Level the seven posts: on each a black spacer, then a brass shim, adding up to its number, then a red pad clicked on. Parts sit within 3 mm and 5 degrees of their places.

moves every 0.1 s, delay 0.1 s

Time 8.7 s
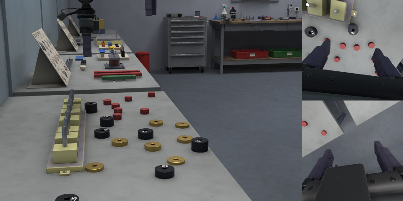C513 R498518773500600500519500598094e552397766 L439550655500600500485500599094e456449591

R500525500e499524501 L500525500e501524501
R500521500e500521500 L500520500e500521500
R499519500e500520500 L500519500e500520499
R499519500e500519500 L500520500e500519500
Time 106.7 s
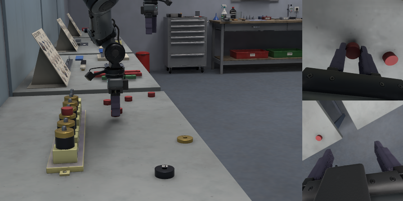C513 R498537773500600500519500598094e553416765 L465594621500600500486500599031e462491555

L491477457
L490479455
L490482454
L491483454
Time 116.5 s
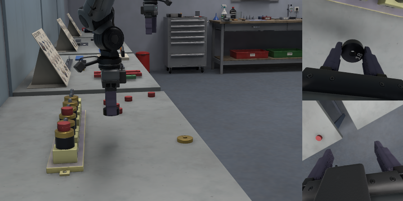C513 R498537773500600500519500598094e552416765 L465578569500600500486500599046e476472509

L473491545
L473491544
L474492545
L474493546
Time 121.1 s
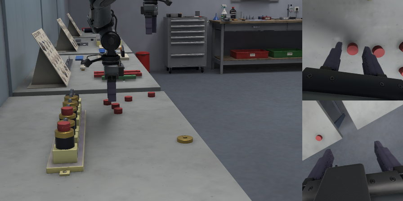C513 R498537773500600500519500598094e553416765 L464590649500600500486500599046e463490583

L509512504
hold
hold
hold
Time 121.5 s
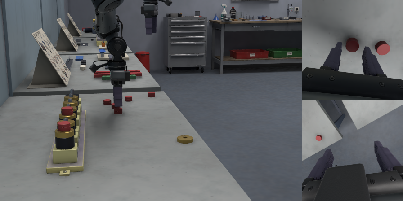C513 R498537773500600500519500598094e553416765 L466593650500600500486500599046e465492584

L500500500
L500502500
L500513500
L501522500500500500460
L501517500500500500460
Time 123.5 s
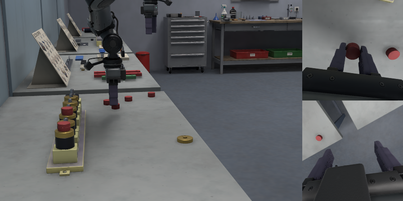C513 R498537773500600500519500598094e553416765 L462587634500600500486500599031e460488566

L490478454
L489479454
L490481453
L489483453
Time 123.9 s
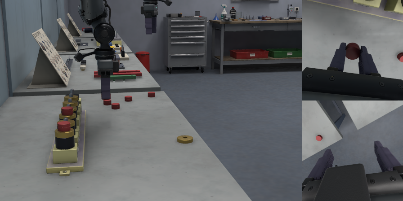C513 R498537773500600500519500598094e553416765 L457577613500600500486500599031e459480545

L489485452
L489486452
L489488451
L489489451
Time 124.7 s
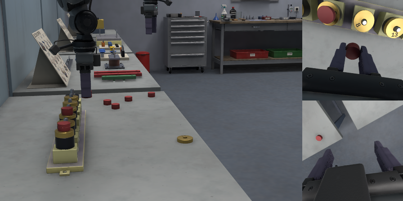C513 R498537773500600500519500598094e553416765 L447567570500600500486500599031e473465509

L489498450
L489501450
L489504452
L490507457
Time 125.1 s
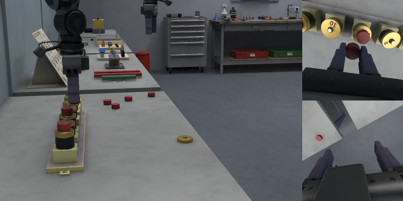C513 R498537773500600500519500598094e553416765 L442568548500600500486500599031e483461499

L493509468
L495510480
L497506490
hold
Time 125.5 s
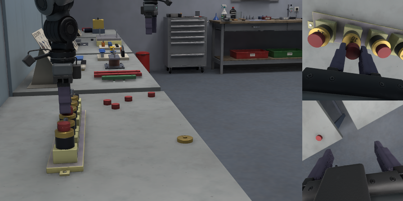C513 R498537773500600500519500598094e553416765 L439571538500600500486500599031e486461497

hold
L501500500
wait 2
L499505500
L499509500
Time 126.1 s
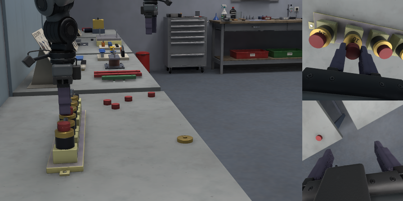C513 R498537773500600500519500598094e553416765 L440572537500600500486500599031e486462497

L500510500
L500510500
L500511500
L500511500
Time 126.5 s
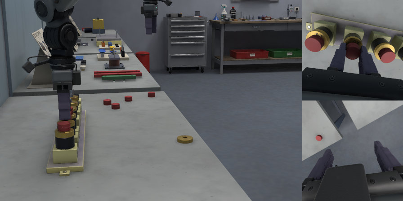C513 R498537773500600500519500598094e553416765 L439576537500600500486500599031e485464499

L500508500
hold
L500502500
L500497500
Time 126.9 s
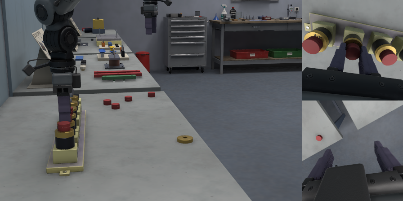C513 R498537773500600500519500598094e553416765 L439577537500600500486500599031e485464499

L500496500
hold
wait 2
L500496500500500500531
hold
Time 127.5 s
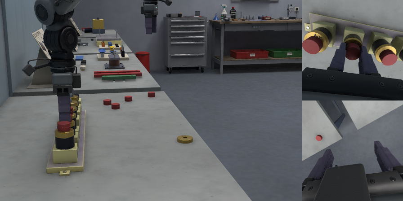C513 R498537773500600500519500598094e553416765 L439577537500600500486500599031e485464499

hold
hold
hold
L500499500
hold
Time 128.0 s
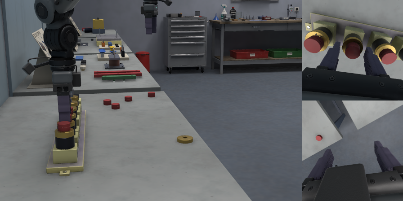C513 R498537773500600500519500598094e553416765 L439576537500600500486500599062e485463498

hold
L506499502
L517496506
L530497510
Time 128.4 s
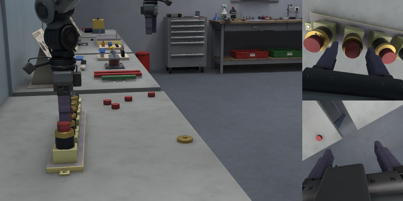C513 R498537773500600500519500598094e553416765 L441575538500600500486500599062e487463497

L541503514e511496492
L548509516
L548511517
L549512516
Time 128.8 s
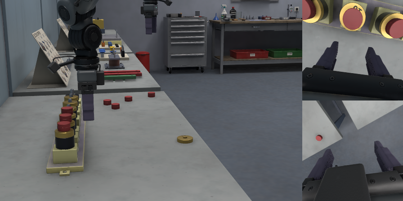C513 R498537773500600500519500598094e553416765 L460577544500600500486500599062e492463494

L548511517
L548511516
L547512517
L548513517
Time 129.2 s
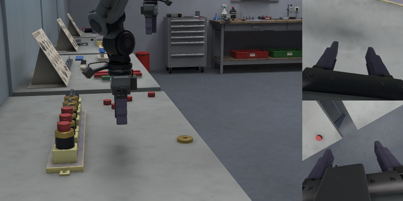C513 R498537773500600500519500598094e553416765 L481582551500600500486500599062e495467493

L548512517
L548512516e499515505
L548512516
L545512516
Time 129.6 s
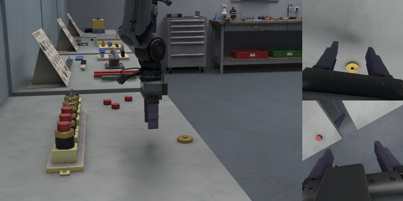C513 R498537773500600500519500598094e553416765 L503588558500600500486500599062e495474496

L544513515
L536513512
L525512508
L514509505
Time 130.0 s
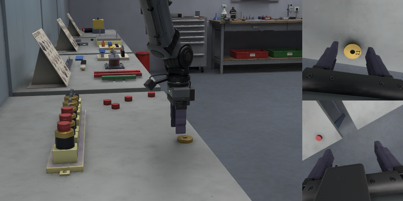C513 R498537773500600500519500598094e553416765 L520594564500600500486500599062e496483499

L505504502
hold
hold
L500510500
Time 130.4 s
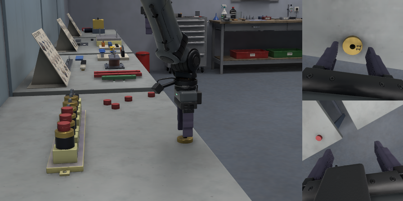C513 R498537773500600500519500598094e553416765 L522595565500600500486500599062e496484500

L499519501500500500460
L500515501500500500460
L500506500500500500460
hold
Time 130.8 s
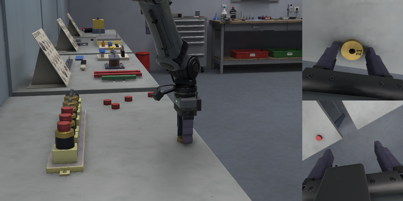C513 R498537773500600500519500598094e553416765 L522601565500600500486500599062e495488502

L500500500500500500460
L500500500500500500460
L500499500500500500490
L500499500500500500490
L500500500500500500490
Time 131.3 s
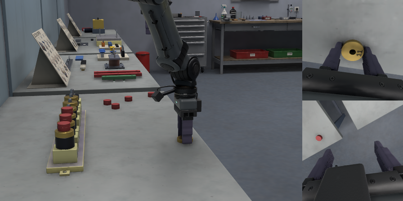C513 R498537773500600500519500598094e553416765 L522601565500600500486500599048e495488502

hold
hold
L492491506
L482483513e489495504
L470480521e482499511
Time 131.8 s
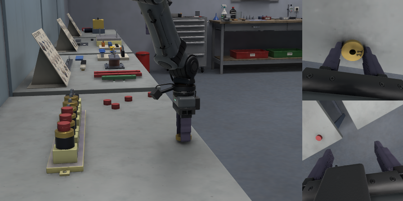C513 R498537773500600500519500598094e553416765 L519598568500600500486500599048e493487503

L463481527e477504519
L461483529e474506524
L460484530e472505527
L459485530e472503529
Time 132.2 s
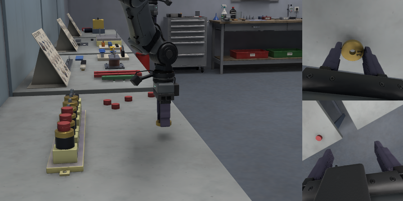C513 R498537773500600500519500598094e553416765 L502590580500600500486500599048e483488512

L459486530e473501529
L459487530e475499529
L459487530e477498529
L459487530e478496528
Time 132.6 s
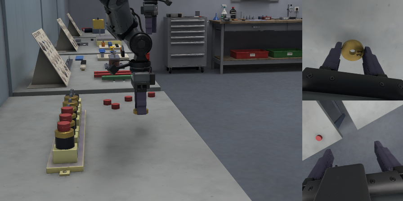C513 R498537773500600500519500598094e553416765 L484584593500600500486500599048e472488525

L460488530e480495528
L460488530e481493528
L460488530e479487530
L459488530e478482532
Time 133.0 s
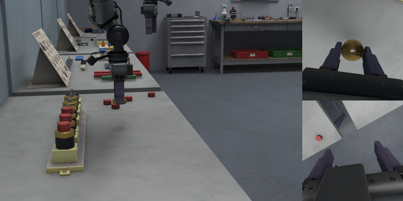C513 R498537773500600500519500598094e553416765 L467579607500600500486500599048e463484538

L458489530
L459489530
L460490530e485482534
L459490530e486480537
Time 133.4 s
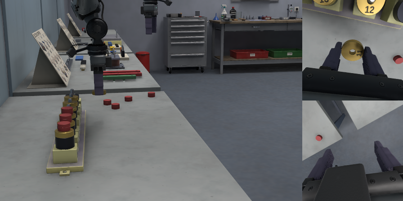C513 R498537773500600500519500598094e553416765 L449575620501600500486500599048e456478553

L458490530
L461493528
L465495526
L472498520
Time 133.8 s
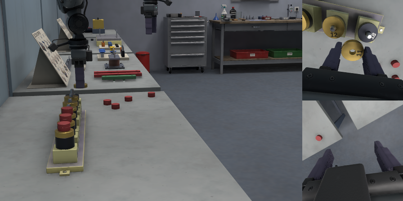C513 R498537773500600500519500598094e553416765 L432571633501600500486500599048e454474570

L481502514
L491503506
hold
hold
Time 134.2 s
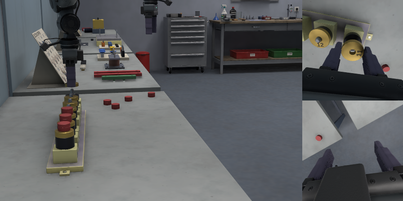C513 R498537773500600500519500598094e553416765 L426572637500600500486500599048e454474576

hold
L500504501
L500508500
L500510500
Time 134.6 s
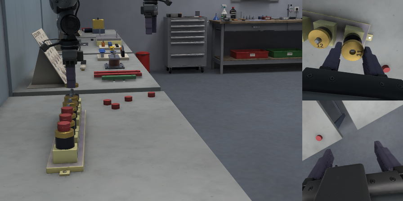C513 R498537773500600500519500598094e553416765 L427574637500600500486500599048e455475576

L499509500
L499509500
L500510500
L500509500
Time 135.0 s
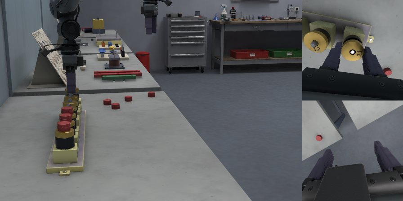C513 R498537773500600500519500598094e553416765 L426578637500600500486500599048e456477578

L500506500
hold
L500500500
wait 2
L500500500500500500515
hold
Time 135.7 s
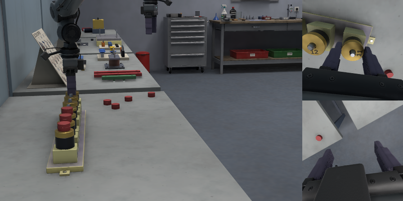C513 R498537773500600500519500598094e553416765 L426580637500600500486500599048e456478578

hold
hold
hold
hold
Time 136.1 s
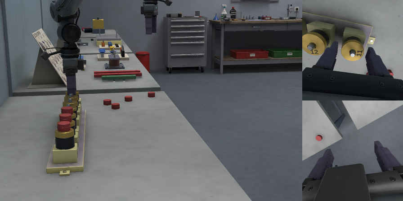C513 R498537773500600500519500598094e553416765 L426580637500600500486500599063e456478578

L500492500
L500478500
L499470500
L499472499
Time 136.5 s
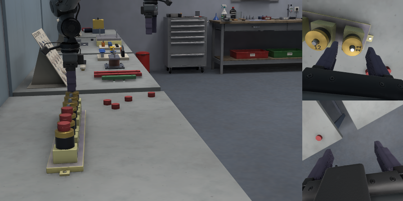C513 R498537773500600500519500598094e553416765 L426572636500600500486500599063e454474576

L500481500
L500492500
hold
hold
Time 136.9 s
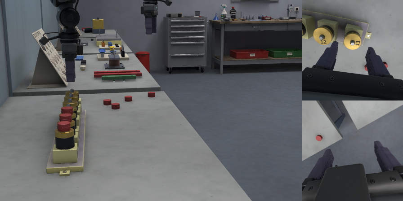C513 R498537773500600500519500598094e553416765 L426567637500600500486500599063e453471574

hold
B501495502
B504486504
B507475507
L500499503 B509465509
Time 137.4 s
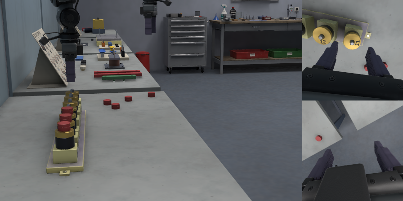C513 R496537776500600500518500598094e551416771 L426567639500600500485500599063e453471579

B512457512
B514450514
B515444515
B517440516
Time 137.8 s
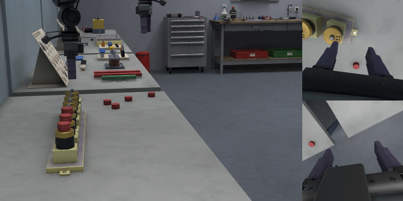C513 R489537794500600500515500599094e543416793 L424567655500600500481500598063e454471597

B518438517
B518437518
B517437518
B517440517
